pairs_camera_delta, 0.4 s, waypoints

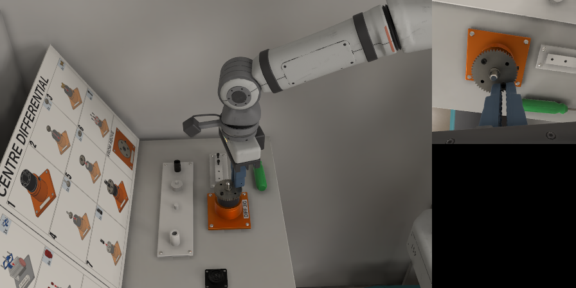R 43 67 1016, 1 75 66, -27 -63 73, 5. Base. Camera 794, -2 -76 -65

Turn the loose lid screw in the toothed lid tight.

position x=+0 y=+2 z=-2 rotation rx=-0.3 ry=+10.6 rz=+8.9 grip=+15 | base forward=+0 left=+0 turn_left=+0.0
